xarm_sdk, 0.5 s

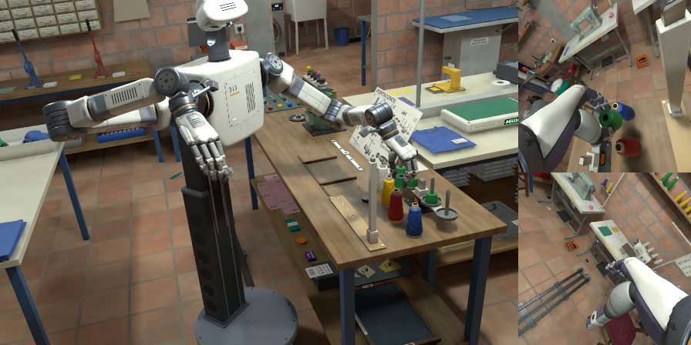R 359 -419 476, 0 -1 -100, 96 -29 0, 96, tips 15 -12 123, 21 106 124, 4 106 125, -13 107 122, -28 104 102. L 597 218 204, 0 1 -100, -97 23 0, 30, tips 15 -23 124, 25 -68 125, 6 -68 125, -10 -43 56, -22 -42 51. Base. Camera 1143 -1187 976, -57 69 -44, 80 59 -10
right.set_servo_cartesian([358.8, -419.5, 475.6, 180.0, 0.4, 73.0])
right.set_gripper_position(850)
right.move_thumb(15.0, -12.0, 123.1)
right.move_index(21.1, 105.7, 124.2)
right.move_middle(4.0, 106.3, 125.3)
right.move_ring(-12.5, 106.7, 121.6)
right.move_little(-28.1, 104.4, 102.2)
left.set_servo_cartesian([597.2, 217.8, 204.3, -180.0, 0.7, -103.1])
left.set_gripper_position(267)
left.move_thumb(14.9, -22.9, 124.4)
left.move_index(24.6, -68.0, 125.3)
left.move_middle(5.6, -68.1, 124.9)
left.move_ring(-10.0, -43.1, 56.1)
left.move_little(-22.0, -42.1, 50.9)
base.move(0.0, 0.0, 0.0)

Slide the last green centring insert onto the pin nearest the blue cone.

right.set_servo_cartesian([358.9, -419.6, 475.5, 180.0, 0.3, 73.0])
right.move_thumb(14.9, -12.0, 123.1)
left.set_servo_cartesian([704.6, 277.8, 204.0, -179.5, 0.9, -88.8])
left.set_gripper_position(138)
left.move_thumb(15.9, -36.2, 121.5)
left.move_index(23.1, -62.0, 124.0)
left.move_middle(5.9, -61.3, 122.9)
left.move_ring(-10.1, -43.4, 56.0)
left.move_little(-21.5, -41.8, 51.0)
